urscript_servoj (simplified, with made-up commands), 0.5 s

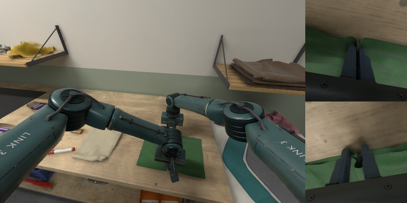R joints 81 4 -112 37 105 -73 -138, 593 -101 670, -6 0 -100, -18 -98 1, 20. L joints 89 -2 -118 88 79 -61 83, 409 -68 669, 15 -2 -99, 20 98 1, 3. Torso joints 502. Base. Head 0 34. Camera 117 0 1202, 83 0 -56, 0 -100 0
right: servoj([1.4204, 0.0783, -1.9519, 0.6499, 1.8319, -1.2676, -2.4099])
right: rq_move(209)
left: servoj([1.5456, -0.0300, -2.0544, 1.5398, 1.3816, -1.0721, 1.4569])
left: rq_move(248)
set_torso([0.502])
set_base([0.000, 0.000, 0.0000])
set_head([0.0002, 0.5995])

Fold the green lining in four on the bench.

right: servoj([1.4132, 0.0751, -1.9511, 0.6417, 1.8296, -1.2639, -2.4134])
right: rq_move(216)
left: servoj([1.5420, -0.0312, -2.0562, 1.5363, 1.3809, -1.0698, 1.4555])
left: rq_move(243)
set_base([0.000, 0.000, -0.0002])
